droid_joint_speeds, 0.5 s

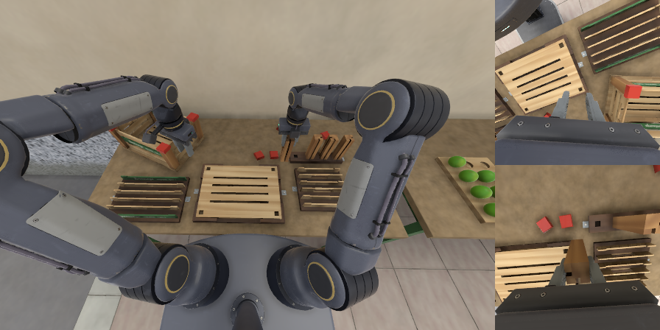R joints -15 40 -10 83 -16 61 15, 536 -168 182, 0 0 -100, -1 -100 0, 36. L joints -5 14 3 102 -22 70 -10, 420 221 272, -1 0 -100, 46 89 0, 31. Torso joints 535. Base. Camera 44 1 746, 56 1 -83, 1 -100 0

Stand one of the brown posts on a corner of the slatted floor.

[-0.17, 0.00, 0.01, 0.24, -0.02, -0.18, 0.23, 0.79, 0.33, 0.04, -0.05, 0.11, -0.06, -0.28, -0.98, 0.78, 0.000, 0.000, 0.000, 0.000]
